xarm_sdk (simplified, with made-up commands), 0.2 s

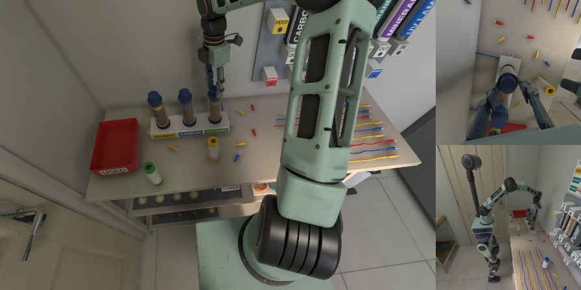R 579 60 226, 0 0 -100, -89 -46 0, 49. Base. Head -8 57. Camera -10 126 742, 54 -7 -84, -13 -99 0
arm.set_servo_cartesian([578.6, 59.7, 226.1, 179.8, 0.0, -62.8])
arm.set_gripper_position(305)
base.move(0.0, 0.0, 0.0)
head.move(-7.5, 57.0)

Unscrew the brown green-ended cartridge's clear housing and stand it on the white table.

arm.set_servo_cartesian([578.6, 59.7, 226.1, 179.8, 0.0, -90.3])
base.move(-0.2, 0.0, 0.0)
